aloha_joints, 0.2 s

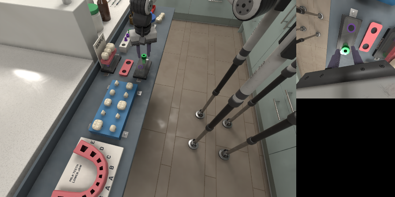R joints 37 105 -98 124 99 -75 139, 606 163 935, 0 0 -100, 82 58 0, 35. Torso joints 675. Base. Camera 378 669 1403, 21 -50 -84, -93 -37 -1
[0.645, 1.837, -1.709, 2.162, 1.722, -1.309, 2.434, 0.32, 0.675, 0.000, 0.000, 0.000]

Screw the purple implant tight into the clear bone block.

[0.694, 1.833, -1.655, 2.122, 1.757, -1.364, 2.144, 0.29, 0.675, 0.000, 0.000, 0.000]
